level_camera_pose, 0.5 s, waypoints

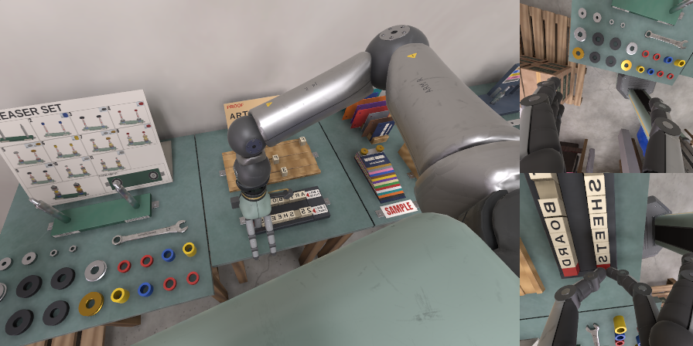R -10 634 264, 2 100 -7, 23 -8 -97, 0, tips 0 -9 145, 23 102 129, 0 6 147, -23 102 130. L -523 335 25, 0 100 0, 92 0 39, 126, tips 0 76 145, 23 -74 147, 0 -74 147, -23 -74 147. Base. Head -23 56. Camera 1511, 0 83 56, 100 0 0
R497659316502600493523492403000t500500500i500500500m500500500r500500500 L369584256500600500592500539126t500500500i500500500m500500500r500500500 B500500500 E500500

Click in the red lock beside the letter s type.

R497662316t500505498i500491508m500492496r500493506 E501500
